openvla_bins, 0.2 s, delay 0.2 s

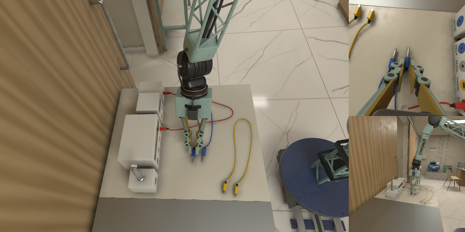R 76 122 843, 5 83 55, -99 -5 16, 13. Base. Camera 818, -11 -51 -85

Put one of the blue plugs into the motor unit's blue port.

125 126 119 132 142 152 0 128 128 128
